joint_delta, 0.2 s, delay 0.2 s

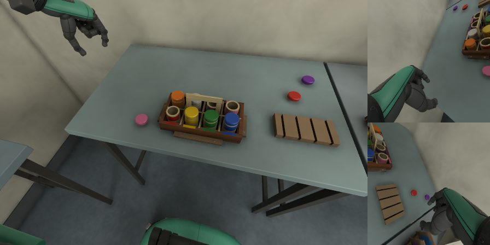R joints 164 76 -147 112 -81 53 172, 521 -320 188, 10 -13 -99, 82 58 0, 30, tips 15 16 124, 15 78 126, 7 44 74, -10 40 66, -21 39 59. L joints 81 85 -56 106 93 -67 -18, 519 381 191, 10 15 -98, -81 58 1, 30, tips 15 -16 125, 15 -78 126, 7 -44 74, -10 -41 66, -21 -39 60. Torso joints 192. Base. Camera 159 20 428, 55 18 -81, 24 -97 -5

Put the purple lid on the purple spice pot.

R328404586396543423495501t500500500i500500500m500500500r500500500l500500500 L504493505495499490502501t500501500i500500500m500500500r500500500l500500500 B500500500
